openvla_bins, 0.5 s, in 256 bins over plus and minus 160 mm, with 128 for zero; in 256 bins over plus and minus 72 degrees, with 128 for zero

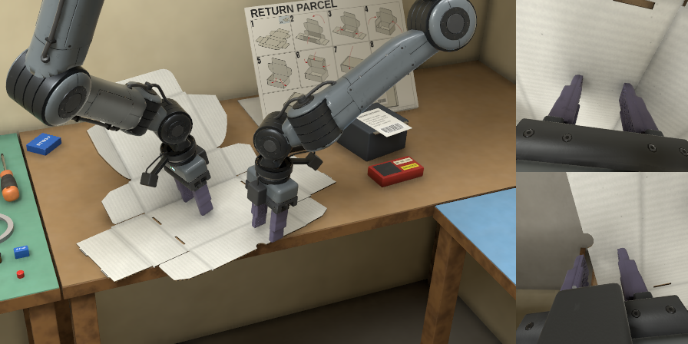R 19 105 1520, -7 81 58, -63 -49 61, 42. L -124 58 1610, 20 73 65, -63 -42 66, 50. Base. Camera 917, 2 -85 -53

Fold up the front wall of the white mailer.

127 137 135 128 128 128 113 129 129 125 128 128 128 136 128 128 128
